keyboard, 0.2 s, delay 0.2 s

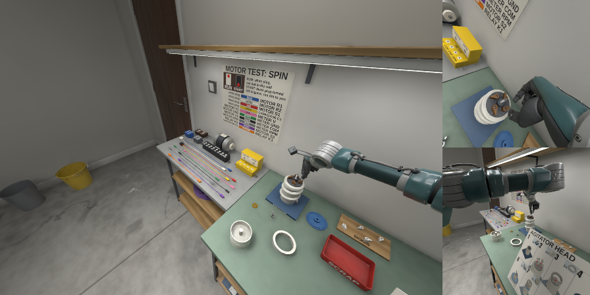R 376 492 484, 1 100 0, 39 0 92, 9, tips 15 29 124, 16 62 125, 6 44 74, -10 40 65, -21 39 59. Base. Head 0 35. Camera 708, 0 58 82, 100 0 0

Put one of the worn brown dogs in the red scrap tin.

> r1 z3
